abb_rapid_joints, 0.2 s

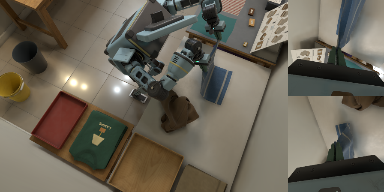R joints 148 31 -72 101 87 -105 -21, 534 -131 339, 51 0 -86, -86 0 -51, 3. L joints 149 29 -73 101 -92 105 -20, 531 120 341, 51 -1 -86, -86 1 -51, 5. Torso joints 296. Base. Camera 548 -854 1543, -20 31 -93, 89 46 -4
T_ROB_R: MoveAbsJ [148.3,30.8,-72.4,101.1,87.0,-105.1,-20.8], vmax, fine, tool0;
T_ROB_R: g_MoveTo 2.9;
T_ROB_L: MoveAbsJ [149.0,29.3,-72.8,100.7,-92.5,104.7,-20.1], vmax, fine, tool0;
T_ROB_L: g_MoveTo 5.0;
Set_torso [295.6];
Set_base [0.0,0.0,0.0];

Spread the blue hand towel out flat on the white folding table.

T_ROB_R: MoveAbsJ [148.6,32.0,-74.0,104.3,93.1,-105.6,-17.4], vmax, fine, tool0;
T_ROB_R: g_MoveTo 0.0;
T_ROB_L: MoveAbsJ [149.9,30.7,-75.0,104.0,-85.9,104.3,-16.4], vmax, fine, tool0;
T_ROB_L: g_MoveTo 6.4;
Set_base [0.1,0.0,0.0];
